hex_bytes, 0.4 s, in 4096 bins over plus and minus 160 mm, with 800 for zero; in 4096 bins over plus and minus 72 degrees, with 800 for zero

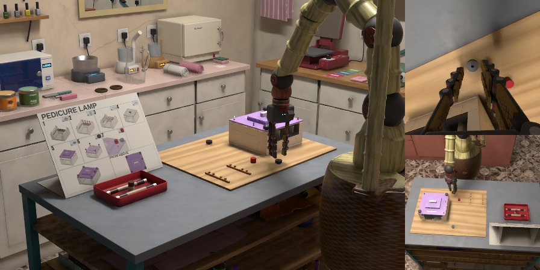R 287 784 2175, 0 100 0, -93 0 -37, 35. Base. Camera 844, 0 31 95, 100 0 0

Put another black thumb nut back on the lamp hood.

81A7FF880800800800BC8800800800
